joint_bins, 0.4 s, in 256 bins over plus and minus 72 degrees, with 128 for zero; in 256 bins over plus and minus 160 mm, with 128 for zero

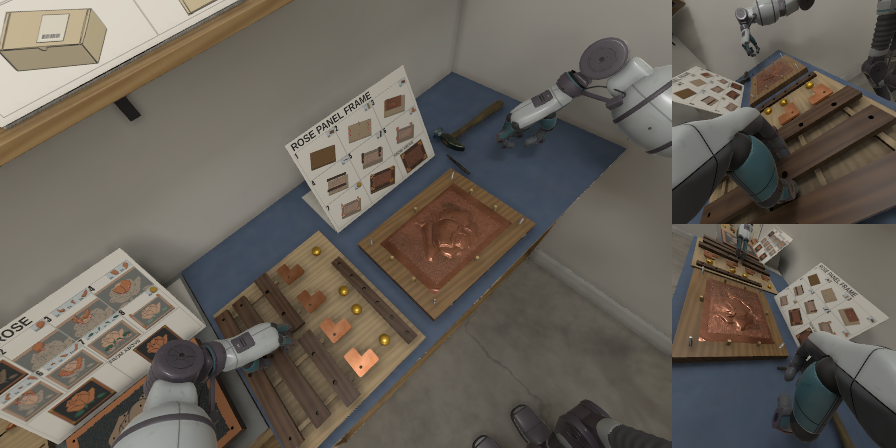R joints 33 32 -5 88 63 -86 -50, 682 -346 905, 0 0 -100, 53 85 0, 11, tips 24 36 133, 26 81 135, 8 54 93. L joints 56 66 -67 75 120 -63 -91, 596 493 839, 0 -3 -100, -16 99 -3, 34, tips 21 -27 153, 30 -82 154, 5 -82 154. Torso joints 556. Base. Camera 341 328 1607, 52 -16 -84, -52 -84 -16

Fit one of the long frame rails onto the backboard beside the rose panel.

128 128 128 127 128 128 128 24 128 128 128 128 128 128 128 128 128 137 130 125 139 120 124 147 42 128 128 128 128 128 128 128 128 128 129 128 128 128
